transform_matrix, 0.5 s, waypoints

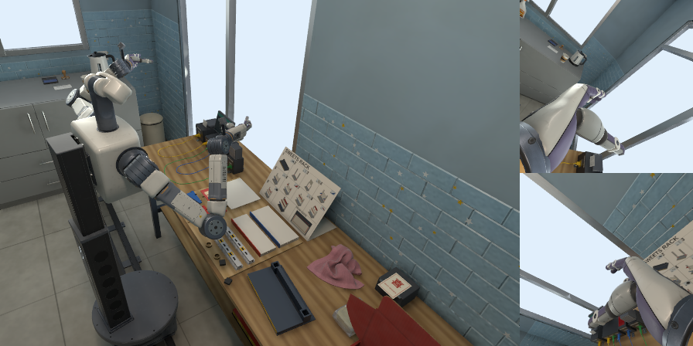R 556 -146 486, 45 89 1, 89 -45 -3, 96, tips 15 -12 123, 24 105 124, 6 106 125, -10 40 66, -22 39 59. L 450 494 611, 99 10 -12, 11 -99 2, 96, tips 15 12 123, 21 -106 124, 4 -106 125, -13 -107 122, -28 -104 102. Base. Camera -315 -1251 1176, 57 60 -57, 75 -66 6
right matrix: 0.024 0.894 0.448 0.556 -0.028 -0.448 0.894 -0.146 0.999 -0.034 0.014 0.486; gripper: 0.096; thumb: 0.015 -0.012 0.123; index: 0.024 0.105 0.124; middle: 0.006 0.106 0.125; ring: -0.010 0.040 0.066; little: -0.022 0.039 0.059
left matrix: 0.121 0.106 0.987 0.450 0.038 -0.994 0.102 0.494 0.992 0.025 -0.125 0.611; gripper: 0.096; thumb: 0.015 0.012 0.123; index: 0.021 -0.106 0.124; middle: 0.004 -0.106 0.125; ring: -0.013 -0.107 0.122; little: -0.028 -0.104 0.102
base: 0.000 0.000 0.000

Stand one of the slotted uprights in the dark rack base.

right matrix: 0.048 0.940 0.337 0.564 -0.100 -0.331 0.938 -0.146 0.994 -0.079 0.078 0.475; gripper: 0.072; thumb: 0.015 0.004 0.125; index: 0.024 0.088 0.125; middle: 0.006 0.090 0.125; little: -0.021 0.039 0.060
left matrix: 0.121 0.106 0.987 0.449 0.035 -0.994 0.103 0.491 0.992 0.022 -0.124 0.613
